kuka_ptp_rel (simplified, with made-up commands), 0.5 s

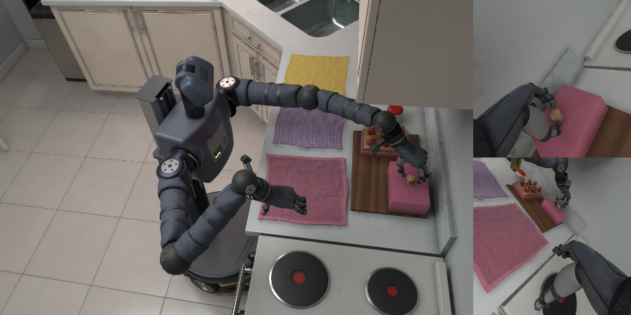R joints 95 60 -56 113 -85 90 -160, 469 -222 1082, 0 0 -100, 82 58 0, 96, tips 15 -12 123, 21 106 124, 4 106 125, -13 107 122, -28 104 102. L joints 97 7 -77 31 75 -57 10, 808 90 1013, 16 -5 -99, -95 26 -17, 37, tips 15 -20 124, 24 -73 125, 7 -73 125, -10 -40 66, -21 -39 60. Torso joints 572. Base. Camera 752 -866 2196, -35 54 -77, 90 42 -11

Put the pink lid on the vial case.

R: PTP_REL {A1 -0.05, A2 0.06, A3 0.01, A4 -0.04, A5 0.02, A6 -0.04, A7 -0.09}
L: PTP_REL {A1 -0.65, A2 -0.11, A3 -0.03, A4 -0.02, A5 -0.35, A6 0.59, A7 0.15}
L: GRIP(34.4)
L: SET_thumb({thumb_x -0.2, thumb_y -2.7, thumb_z 0.0})
L: SET_index({index_x 0.0, index_y 2.1, index_z 0.0})
L: SET_middle({middle_x 0.0, middle_y 3.0, middle_z 0.0})
